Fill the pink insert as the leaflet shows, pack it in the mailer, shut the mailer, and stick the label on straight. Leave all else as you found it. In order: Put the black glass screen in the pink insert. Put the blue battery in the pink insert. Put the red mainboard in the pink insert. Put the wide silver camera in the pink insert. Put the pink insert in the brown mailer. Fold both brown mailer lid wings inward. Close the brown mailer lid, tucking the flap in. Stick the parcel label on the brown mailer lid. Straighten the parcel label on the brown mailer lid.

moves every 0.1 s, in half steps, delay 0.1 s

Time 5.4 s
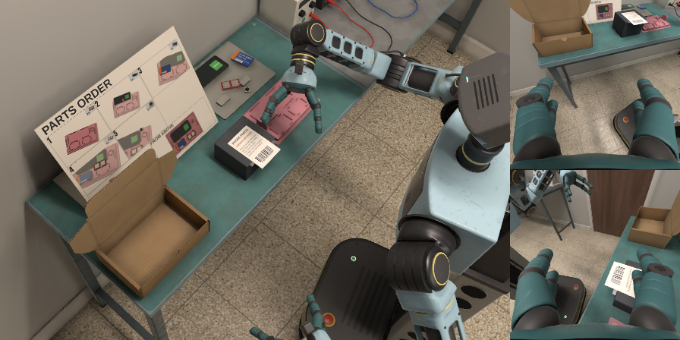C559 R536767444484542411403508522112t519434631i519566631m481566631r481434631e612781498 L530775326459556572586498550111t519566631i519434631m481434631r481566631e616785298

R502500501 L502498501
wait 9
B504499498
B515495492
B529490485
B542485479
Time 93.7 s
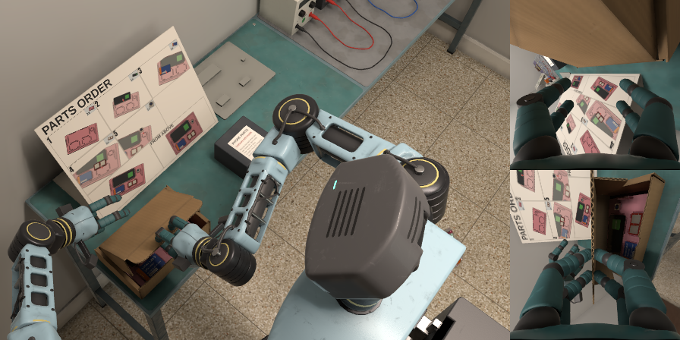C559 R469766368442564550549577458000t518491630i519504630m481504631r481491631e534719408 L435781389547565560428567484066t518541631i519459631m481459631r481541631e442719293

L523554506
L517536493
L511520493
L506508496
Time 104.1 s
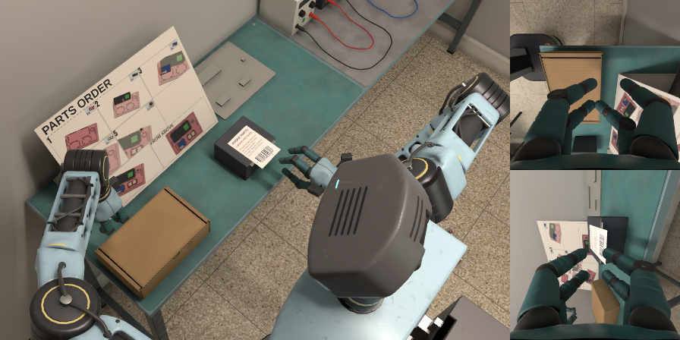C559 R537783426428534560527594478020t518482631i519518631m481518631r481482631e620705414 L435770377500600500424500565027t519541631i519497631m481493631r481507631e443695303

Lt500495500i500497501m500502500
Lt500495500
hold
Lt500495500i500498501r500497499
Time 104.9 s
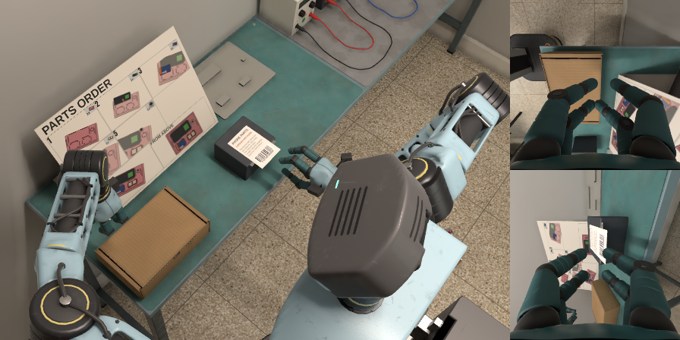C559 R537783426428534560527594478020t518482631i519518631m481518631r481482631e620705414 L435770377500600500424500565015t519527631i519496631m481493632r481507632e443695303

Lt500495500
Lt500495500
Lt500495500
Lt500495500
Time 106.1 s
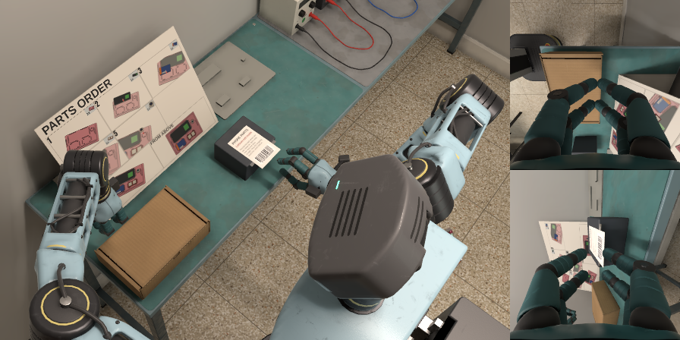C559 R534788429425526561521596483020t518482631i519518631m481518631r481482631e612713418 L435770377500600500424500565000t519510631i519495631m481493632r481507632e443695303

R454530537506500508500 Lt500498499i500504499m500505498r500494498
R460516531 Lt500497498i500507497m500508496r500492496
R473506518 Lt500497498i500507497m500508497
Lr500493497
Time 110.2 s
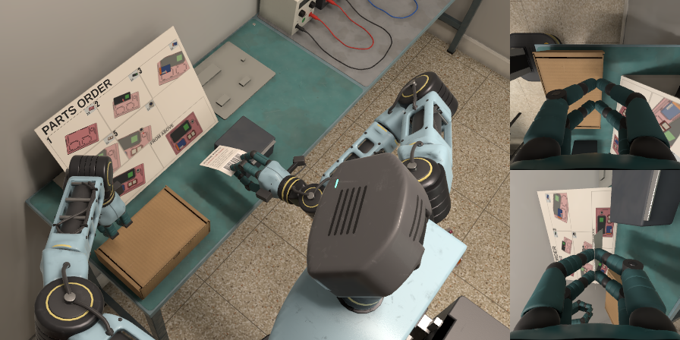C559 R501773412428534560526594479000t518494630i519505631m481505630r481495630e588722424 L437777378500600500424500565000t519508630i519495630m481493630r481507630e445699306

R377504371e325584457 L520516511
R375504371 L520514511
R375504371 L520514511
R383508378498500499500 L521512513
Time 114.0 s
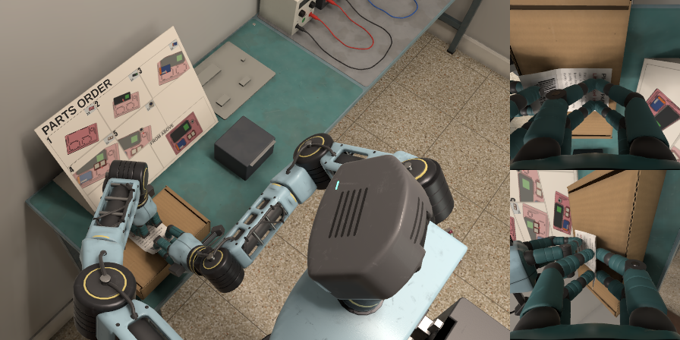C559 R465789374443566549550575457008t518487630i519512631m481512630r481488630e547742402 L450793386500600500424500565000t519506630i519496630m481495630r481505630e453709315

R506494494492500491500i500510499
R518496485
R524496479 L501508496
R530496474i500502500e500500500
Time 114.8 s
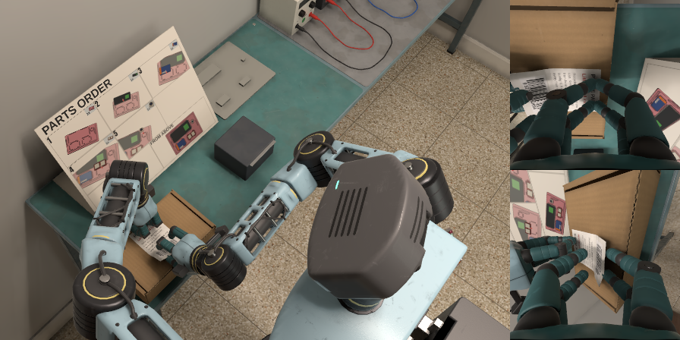C559 R469789371447570547553571454024t518482631i519523631m481519632r481482631e548742402 L450793386500600500424500565000t519506630i519496630m481494630r481504630e453709315

Rm500499498
hold
Rm500499498
R504496493m500499498
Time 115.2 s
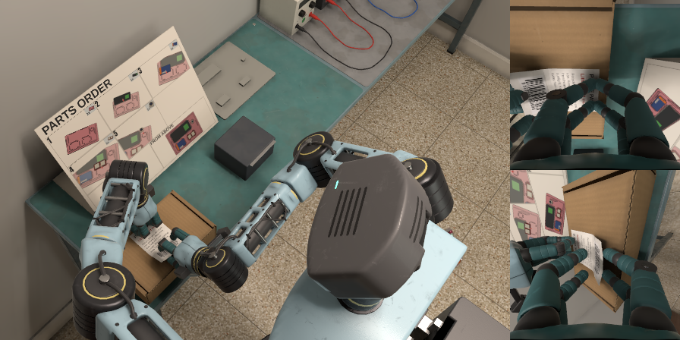C559 R470789370447570547553571454020t518482631i519518631m481518632r481482631e547742402 L450793386500600500424500565000t519506630i519496630m481494630r481504630e453709315

R510498489
R515500488m500501501 Lt500492496i500514493m500514493r500487493
R518502485m500501501 Lt500499500i500504499m500504499r500497499
R520500484500502500500 Lt500499500i500503499m500502499r500498499
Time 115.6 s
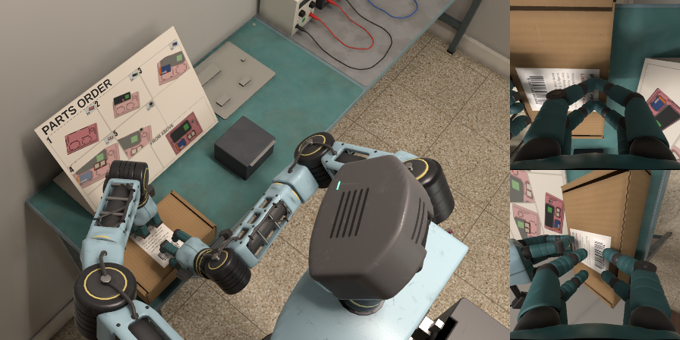C559 R471788368447570547553571454019t518482631i519518631m481518630r481482631e548742402 L450793386500600500424500565000t519506630i519496630m481494630r481505630e453709315

R515500486 Lt500499500i500502499r500499499
Lt500493497i500511495m500510495r500489495
Lt500487493i500519489m500519489r500481489
Lt500485492i500522487m500522487r500478487
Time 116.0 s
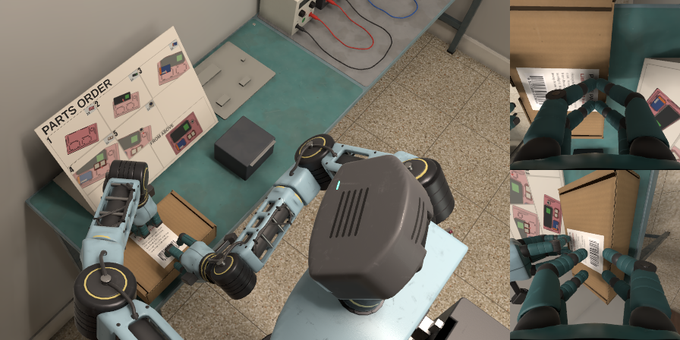C559 R474788367447570547553571454019t518482631i519518631m481518631r481482631e548743402 L450793386500600500424500565000t519507630i519495630m481494630r481506630e453709315

hold
Lt500486493m500521488
Li500522487m500521488r500478487
Li500523487m500522488
R500502500
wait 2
Lt500492496i500514493m500513493r500486493
Lt500499500i500504499m500503499r500496499
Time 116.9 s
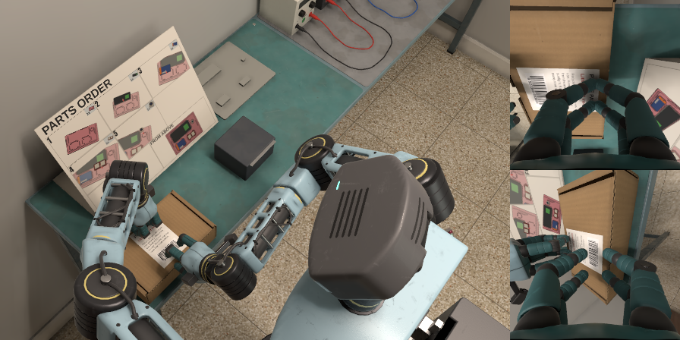C559 R474789367447570547553571454019t518482631i519518631m481518631r481482631e548743401 L450793386500600500424500565000t519507630i519495630m481494630r481506630e453709315

Lt500499500i500502499m500502499r500498499
Lt500499500m500501499
R507502492t500506500i500496500m500496500r500505500 Lt500493496i500511494m500511494r500489494
R524508479503500503500 Lt500487494i500520489m500520489r500480489
R536522470506498506500t500506500i500496500m500495500r500505500 Lt500486493i500522487m500522488r500478487
R536540468509498510500t500506500i500496500m500495500r500506500
R527556476511498512500t500506500i500496500m500496500r500505500 Lt500486493
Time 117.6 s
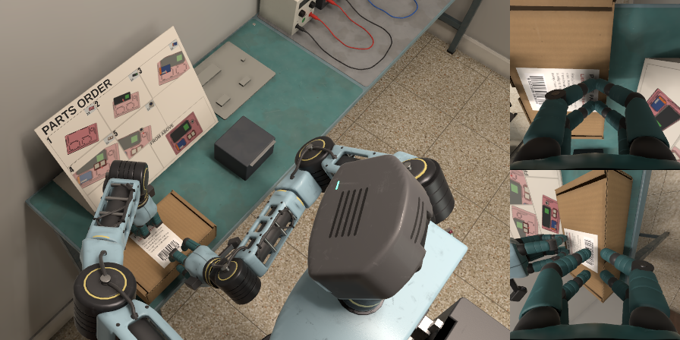C559 R477790364445569548552573455009t518489631i519514631m481514631r481487631e549745400 L450793386500600500424500565000t519506629i519496629m481495629r481505630e453710315

R513566486512500515500t500506500i500496501m500496501r500506500 Li500522488
R501562498512500515500i500496500m500495500r500506499
R489544509512500515500t500503500i500496500m500495500r500505500 Lm500522488r500478487
R486526510i500495500m500494500 L506506494e499494502
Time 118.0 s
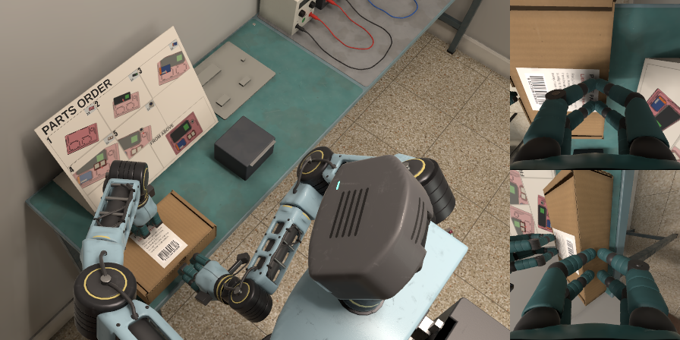C559 R479800362440561552546579460000t518495631i519510631m481509631r481493631e550749396 L450793386500600500424500565000t519506629i519496629m481495629r481505630e453710315

R489510509i500495500 L518506483
Rt500502499i500497499m500497499r500503499 L532504475t500489495i500518490m500517491r500482490
Rt500503498i500496498m500495498r500505498 L543504466t500495498i500508496m500507496r500490496
R499500504502500501500t500504498i500494497m500492496r500506498 L550504460t500490495i500514492m500513492r500483491
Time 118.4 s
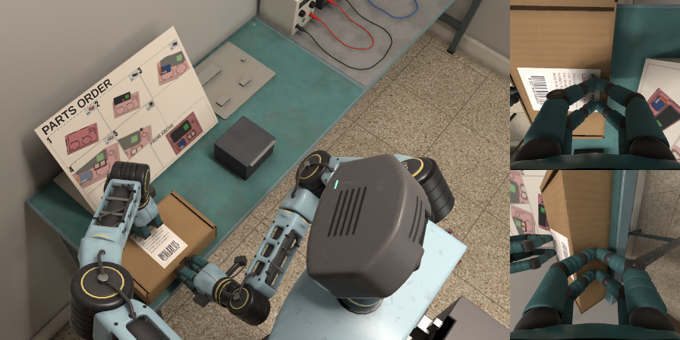C559 R477802363438558553544582462000t518497631i519509632m481509633r481496631e550749395 L451793385499600501424499565000t519508630i519497630m481497629r481509631e451707313

R498500506t500509495i500482491m500481490r500515492 L551506456t500485493i500521487m500516490r500472485
Rt500513492i500474485m500473484r500522487 L551508456r500467483
Rr500521487 L548508457m500508496
L543506460t500485493i500522487r500469484
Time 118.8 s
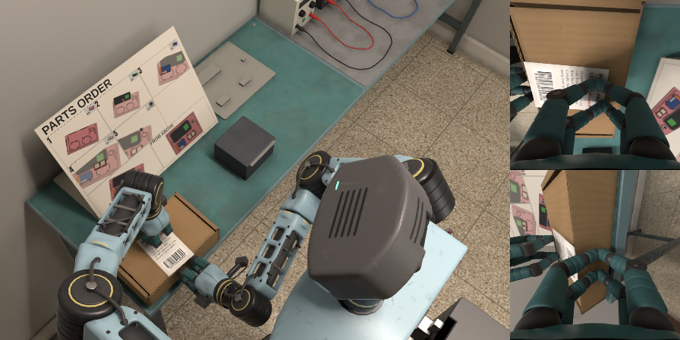C559 R478802363438557554544582463000t518499629i519509631m481509632r481499630e550749396 L459792379499600502424498565000t519507630i519496630m481505624r481512632e448705309

L543506460496502499500m500510495e490488486
L543506462m500511494e494488494
L543504462t500492496i500514493m500503499r500479490
L536504470t500499499i500504498m500493503r500490496
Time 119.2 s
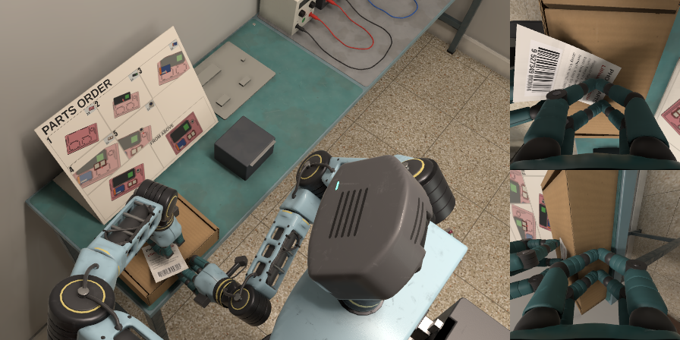C559 R478802363438557554544582463000t518499629i519509631m481509632r481499630e550749396 L465793373499600501424498565000t519506630i519496630m481504625r481512633e446702307

L524504479t500500499i500502499m500492504r500491497
Lt500499499
hold
Lr500494498
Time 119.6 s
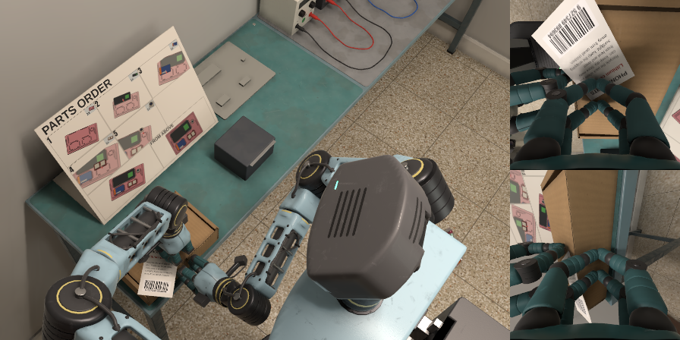C559 R477802363438557554544582463000t518499629i519509631m481509632r481499630e550749396 L469793370499600501424499565000t519508630i519495630m481495629r481508632e446702307

Lm500501499
R503498499t501512494i500476486m500474485r500519488 L501496498t500499500r500496498
R511488491t501502498i500486492m500484491r500509494 L495474496t500505501i500495500m500495500r500503500
R524476485t500485501i500506498m500505497r500488500 L486450491503500503500t500516501i500482501m500483501r500516500
R543466492t500478502i500520500m500520499r500473502 L461432472508500509500t500523501i500474501m500475501r500524501
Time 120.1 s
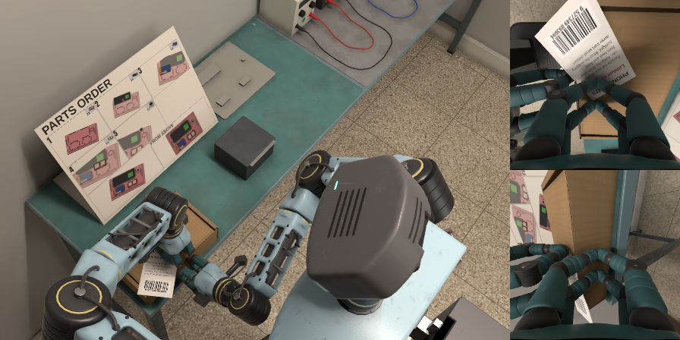C559 R478801363438557554544582463000t519497630i519508631m481508632r481498630e550749396 L468791370500600500424500565001t519511631i519493630m481492629r481508631e445700306

R557460507t500476502i500523501m500522500r500473502 L438430447514500515500t500519500i500477500m500478501r500522500
R566460529t500482501 L416432429518500521500r500513500e458436401
R568464549 L405436419521500524500m500494500
R568468559 L402438416523500527500t500501500i500498500m500498500
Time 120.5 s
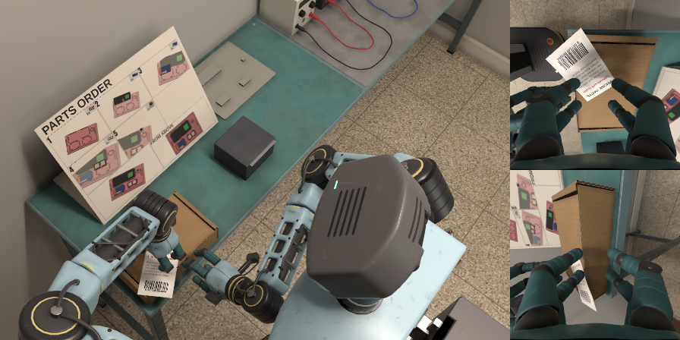C559 R486795364438557553544582463040t519472631i519528631m481528631r481472632e556747402 L458781363491599508425488565046t519532631i519469631m481470631r481530632e438691291

R566470561 L405440414521500526500t500499500
R556474553 L416446425518500523500
R545480541 L430456438514500520500i500501500m500501500r500499499
R529486527 L455472459t500499500
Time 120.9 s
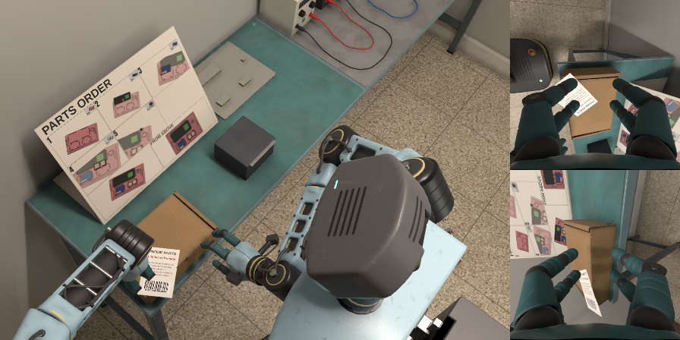C559 R496791373438558553544582463045t519469631i519531631m481530631r481470632e565742411 L443771350478596520428471563047t519531631i519468631m481469631r481531632e435685271

hold
hold
L499498497499500502500
hold
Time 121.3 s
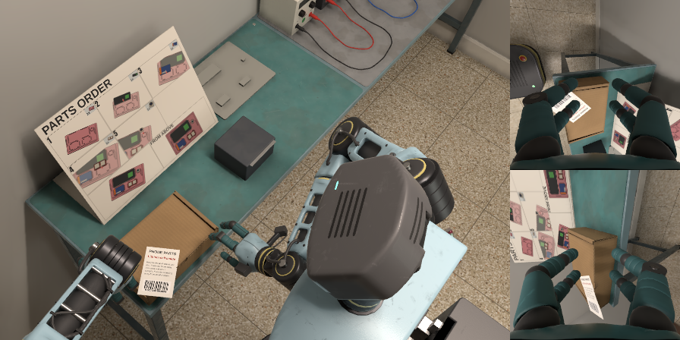C559 R499789376438557554544582463045t519469631i519531631m481530631r481470632e567741412 L439769347475594522429466562045t519531631i519469631m481469631r481530631e435685267

hold
hold
hold
hold
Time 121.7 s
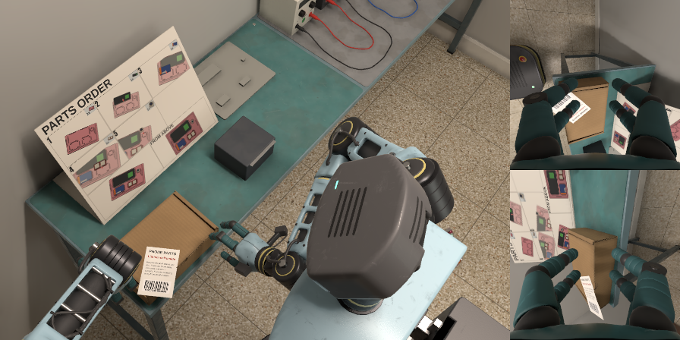C559 R499789376438557554544582463045t519469631i519531631m481530631r481470632e567741412 L439769347474594522429466562045t519531631i519469631m481469631r481530631e435685267

R503500499 L502500501
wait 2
R497488508491500490500t500505500i500495500m500495500r500506500 L509504492510512501500t500488500i500512500m500511500r500488500
R491476514483500482500 L515510486522524503500e501530437
R481464519474502472500t500505500i500495500m500495500 L522516478532538505500t500489500i500511500m500511500e505546405
R476462521471502467500t500505500i500495500m500495500r500506500 L526516475537544504500t500496499i500507499m500507499r500493499e514564391
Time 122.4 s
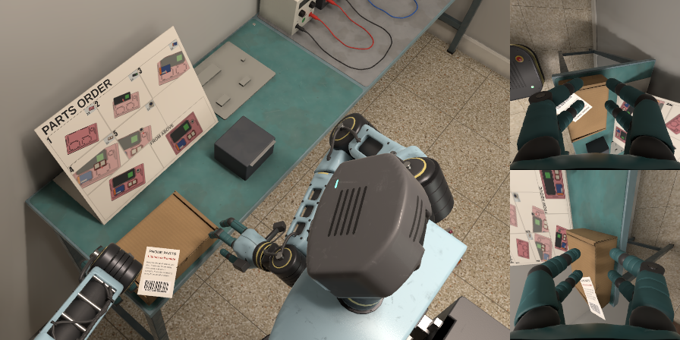C559 R498787378443566550550575457036t519474631i519527631m481526631r481474632e568738414 L440770345476591533436460565024t519520631i519479631m481479631r481520631e436688260

R468464521468502464500t500505500i500495500m500495500r500506500 L526518473539548505500t500498500i500503500m500503500r500498500
R462466523466500463500t500505500i500495500m500495500r500506500 L526518473540548505500t500495498i500507498m500507498r500493498
R456472525466500463500t500505500i500495500m500495500r500506500 L528520474540548507500t500501500i500500501m500499500r500501500
R447478524466500463500t500505500i500495500m500495500r500506500 L528520474540548505500t500501501m500499501r500501501
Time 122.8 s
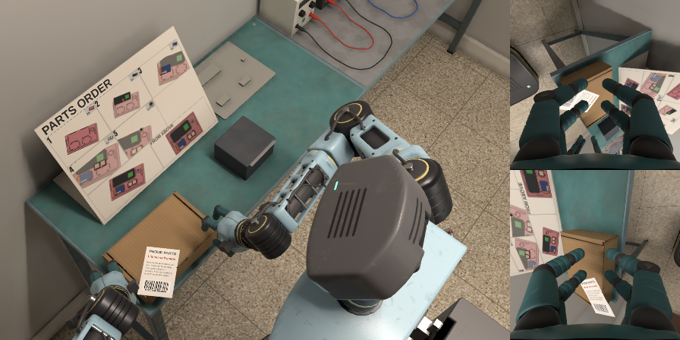C559 R492782381459583537563555445025t519480631i519521631m481521631r481481632e565732418 L444773342485582556455444570015t519516630i519484630m481484630r481515630e440697243

R437488523468502464500t500505500i500495500m500495500r500506500 L528520474540548505500t500502501i500498501m500498501r500503501
R432496521467502466500t500505500i500495500m500495500r500506500 L526520475540548505500i500499500
R438502515474502472500t500505500i500495500m500495500r500506500 L522518480534540505500
R447504512477500480500t500505500i500495500m500495500r500506500 L518514485527532503500
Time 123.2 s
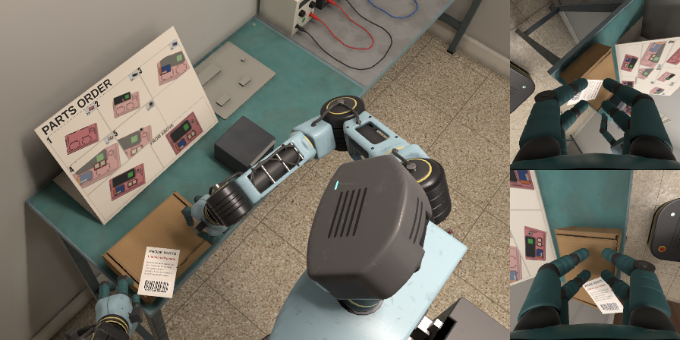C559 R482782384477595522571532437014t519486631i519516631m481515631r481487632e557729417 L449776339500568574474429565019t519518631i519482631m481482631r481518631e445700232

R459506509484500484500t500505500i500495500m500495500r500506500 L512510489522524503500
R463506510486500487500t500505500i500495500m500495500r500506500 L509506492520522503500
R458508511486500485500t500505500i500495500m500495500r500505499 L514508490522524503500e493490508
R442512514481500481500t500505500i500495500m500495500e470498483 L520514486527534503500e503516497
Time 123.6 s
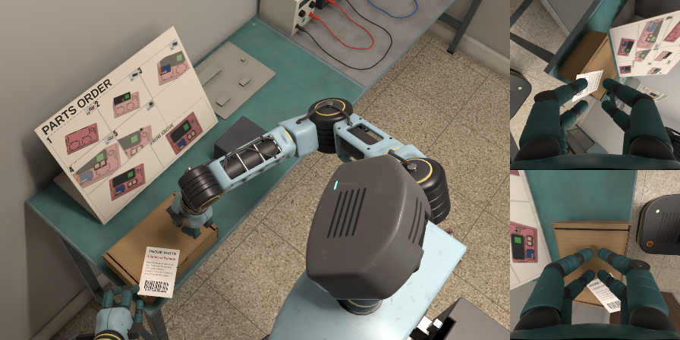C559 R475783386486598514573520435002t519492631i519510631m481510631r481494631e551729414 L451777337509558581484421559019t519518631i519482631m481482631r481518631e445699232

R433518515478500478500t500504500i500495500m500495500e426490462 L524520479530542504500e510536491
R433524515478502478500t500501500i500497500m500497500 L528526474532548505500e508546494
R446530511483502482500t500505498i500493497m500492497r500508497 L527524471536550506500e503544503
R466536505t500507496i500490495m500490495r500511495 L526522473539548505500e494540519
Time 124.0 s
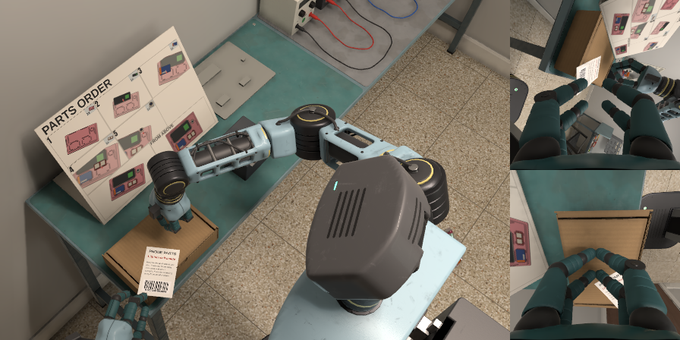C559 R465787388498600502574502433000t519494631i519508631m481507632r481494631e540727408 L454780334528544585499411546019t519518631i519482631m481482631r481518631e447705231

R484538503t500504498i500495497m500494497r500507497 L527520477539546505500e485534533
R497536501i500495498 L525516483534542505500e483534538
R501526503 L519512488528532505500e483526537
Ri500495498r500506498 L511506493518520502500
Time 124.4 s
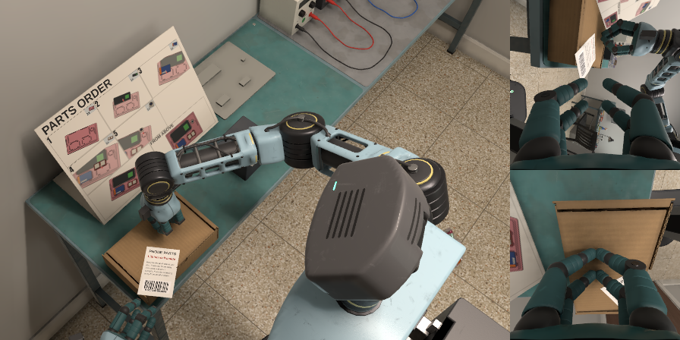C559 R463793388500600500574500433000t519495631i519507631m481507631r481495631e537729405 L458783331547528584510404527019t519518631i519482631m481482631r481518631e445710235

R502506501m500495498r500505498 L506504496508510501500
Ri500496498r500505498
hold
Rt500507496i500488494m500488494r500512494
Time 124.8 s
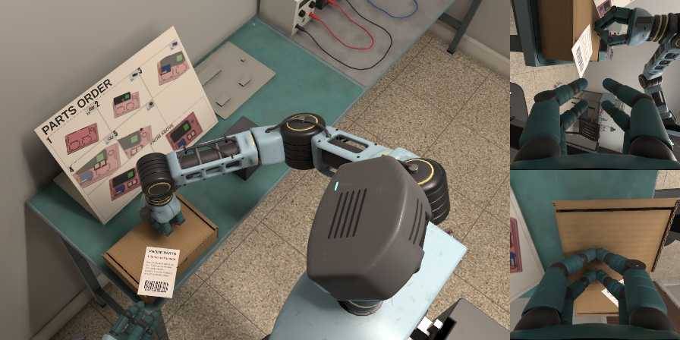C559 R463793388500600500574500433000t519496630i519507631m481507631r481496631e537729405 L459783330551525582511403523019t519518631i519482631m481482631r481518631e444711237

Rt500513493i500480489m500479488r500520488
Rt500515492i500477487m500476486r500523486
Ri500477487m500476486r500524486 L504498501
Rr500523486 L503498503
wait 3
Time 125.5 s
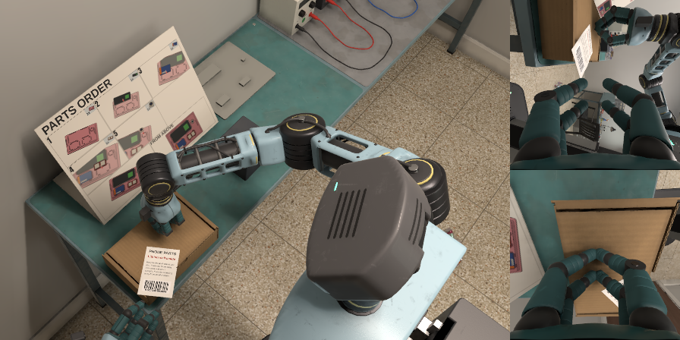C559 R463793388500600500574500433000t519496630i519507630m481507631r481496630e537729405 L459783331551525582511403523019t519518631i519482631m481482631r481518631e444711237

Rt500509496i500485493m500484492r500515492
Rt500502499i500495498m500494498r500505498
Rt500500499i500498498m500497498r500503498 L502502501
Rt500506497i500490495m500489495r500511495 L508518507502500501500
Rt500512494i500481490m500480489r500519489 L513536517506498500500
Rt500515492i500477487m500477486r500523486 L521552526
L522556533509498499500
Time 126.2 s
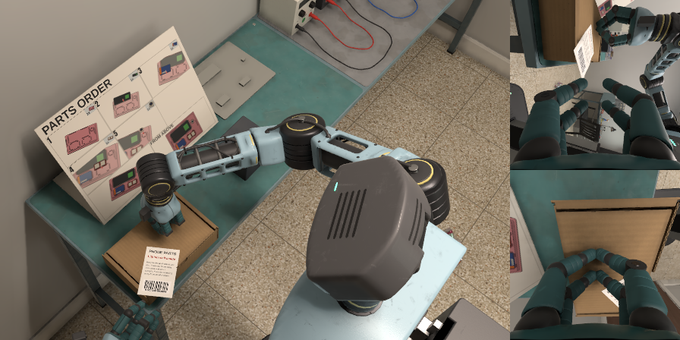C559 R463793388500600500574500433000t519496630i519507630m481507631r481496630e537729405 L460786332550524583511403521019t519518631i519482631m481482631r481518631e443715241

Rm500477487 L525548538
Rt500514493r500522487 L528536541
Rm500476487r500523487 L528524541
L527514539
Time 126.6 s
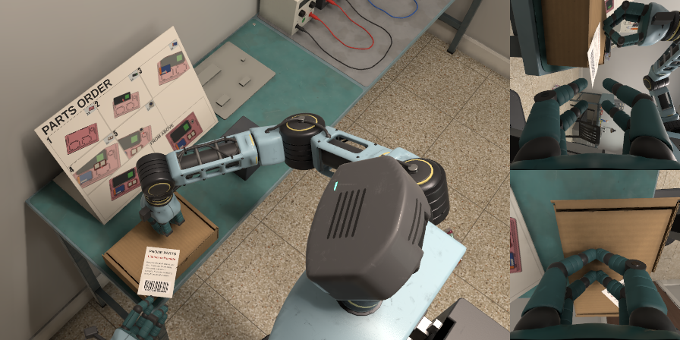C559 R463793388500600500574500433000t519496630i519506630m481507630r481496630e537729405 L464794338551520584510402518019t519518631i519482631m481482631r481518631e442722247

Rt500509496i500485493m500484492r500515492 L519508530
Rt500502499i500495498m500494497r500505497
Rt500501500i500498499m500497499r500502499
Rt500503499i500494497m500493497r500506497
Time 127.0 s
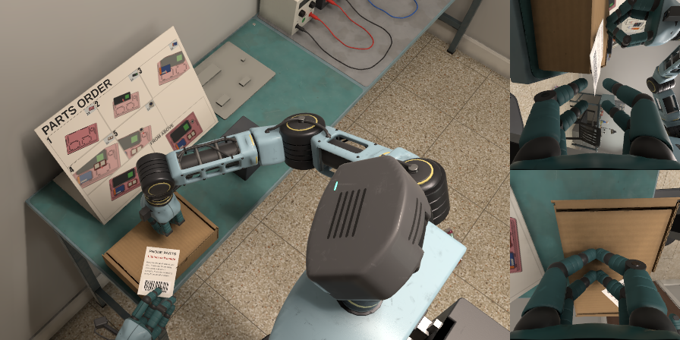C559 R463793388500600500574500433000t519495630i519507630m481507631r481496630e537729405 L466795342550521584510402518019t519518631i519482631m481482631r481518631e442724249

Rt500509495i500485492m500484492r500515492
Rt500514492i500477487m500477486r500523486
Rt500514492 Lt500495500i500505500m500504500r500495500
Rt500514493m500477487
Rr500522487 Lt500495500i500505500m500504500
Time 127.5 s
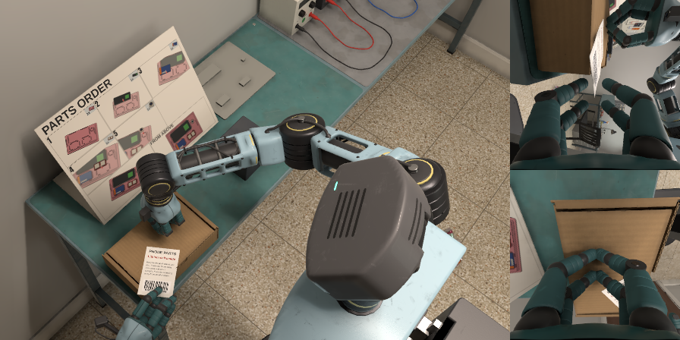C559 R463793388500600500574500433000t519496629i519507630m481507630r481496630e537729405 L466795343550521584511402518013t519515631i519485631m481484631r481515631e442723249

Rt500514493i500477488m500476487r500523487 Lt500495500i500505500m500504500r500495500
Lt500495500i500505500m500504500r500495500
Lt500495500i500505500m500504500r500495500
Rt500512494i500481489m500480489r500520489 Lt500495500i500505500m500504500r500495500
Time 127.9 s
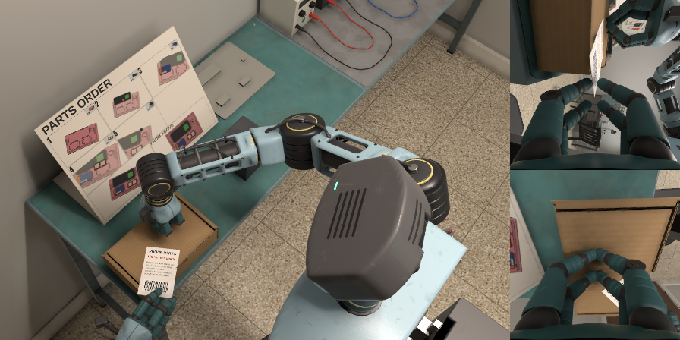C559 R463793388500600500574500433000t519496630i519506631m481506631r481496630e537729405 L466795342550521584511402518002t519509631i519490631m481489631r481510631e442723249

Rt500505498i500490495m500489495r500510495 Lt500495500i500505500m500504500r500495500
Rt500500499i500498498m500497498r500503498 L504496501i500504500m500504500r500495500
Rt500500499r500502498 L504490501t500500499m500504500
Rt500506497i500490495m500489495r500510495 L503482503497500501500t500498499i500503499m500501500r500499500
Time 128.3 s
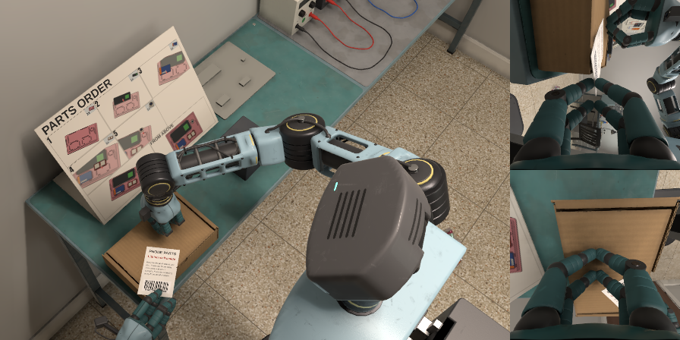C559 R462793388500600500574500433000t519495630i519508630m481507630r481496630e537729405 L466795342550521584511402518000t519507632i519492632m481492631r481506631e442723249

Rt500512494i500481490m500480489r500519489 L503476503t500490496i500513494m500511495r500489494
Rt500515493i500478488m500477487r500522487 L503472503496500501500t500482491i500523486m500522487r500478486
Rt500514493m500477487r500522487 L502470505496500501500t500478487i500531479m500529480r500471479
Ri500478488 L504468508494500500500m500528481e492474497
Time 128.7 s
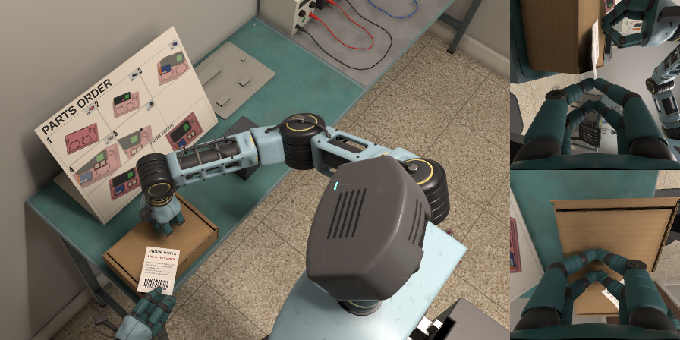C559 R463793388500600500574500433000t519496630i519507630m481507630r481497630e537729405 L466791343550523584511403520000t519505631i519493631m481494630r481504630e442720247

Rm500477487 L504466508i500531479r500472481
Rt500514493r500522487 L502470505496500501500
Rm500476487
L502488501
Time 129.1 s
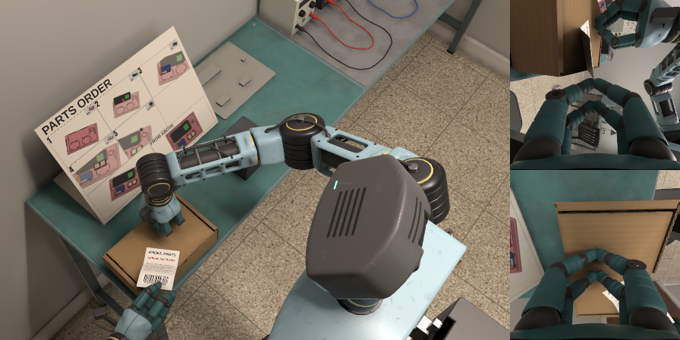C559 R463793388500600500574500433000t519496630i519507630m481507630r481497630e537729405 L467787344550525583511403523000t519504630i519494631m481494630r481504630e441717247

Lt500481489
hold
Ri500477487
L503498499500500500500
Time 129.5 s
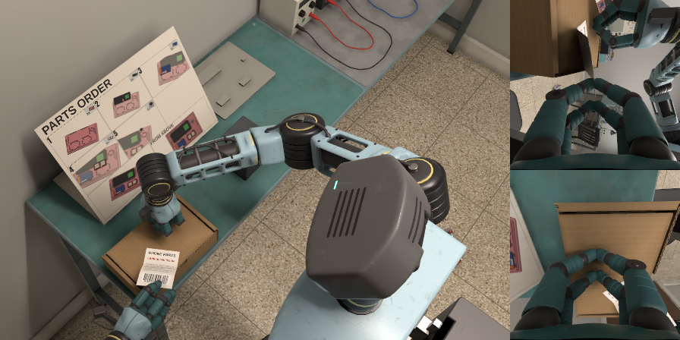C559 R463793388500600500574500433000t519496630i519507630m481507630r481497630e537729405 L467786345550526583511403523000t519504630i519494631m481494630r481504630e441716247

L502490505493500502500
L502480511484500503500
L503472516476500502500
L504470520472500503500
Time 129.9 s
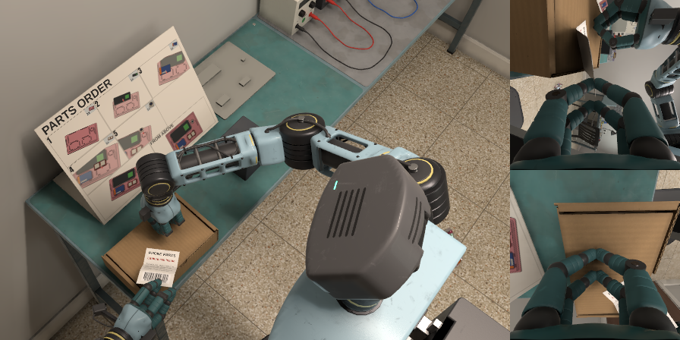C559 R463793388500600500574500433000t519496630i519506630m481507630r481496630e537729405 L467785346550531581512405530000t519504630i519494631m481494630r481504630e440713247

L505470523470500502500
R504504501 L504470525469500504500
L504472525471500505500e483446537
L505474523473500504500e485446537
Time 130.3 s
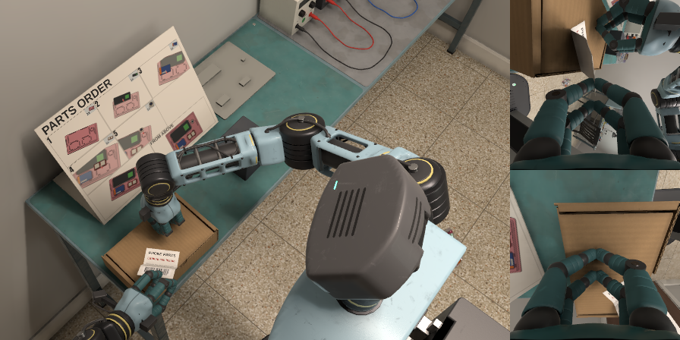C559 R462793388500600500574500433000t519496630i519506630m481507630r481496630e537729405 L467781350549545574513412545000t519504631i519494631m481494630r481504630e437705252

Rr500523487 L502480518480500504500e491464526
L503486510e494474517
hold
hold
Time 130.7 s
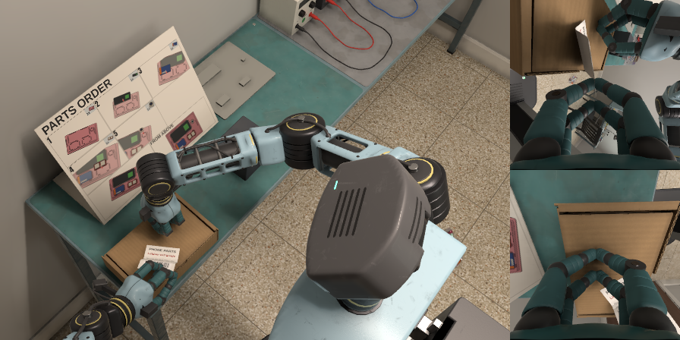C559 R463793388499600500574500433000t519496630i519506630m481507631r481497630e537729405 L467778351548553570514416553000t519505631i519495631m481494630r481504630e436700255

hold
R496504507 L501490492511500499500
R486504516 L500480481520500496500
R477504524 L498472474528500497500
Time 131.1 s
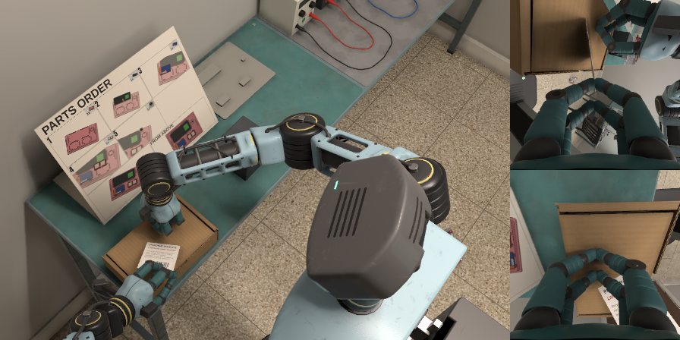C559 R462793389500600500574500433000t519496630i519506630m481507631r481497630e536728405 L467777351549550572514414550000t519505631i519495631m481494630r481504630e436701252

R476500528 L498472476528498497500
R491482533t500511494i500481490m500480489r500518489 L501480496522488499500
R509460541t500505498i500491496m500489495r500509495 L506488519513474500500
R527438558t500501500i500497499m500496498r500502498 L511494536506464500500
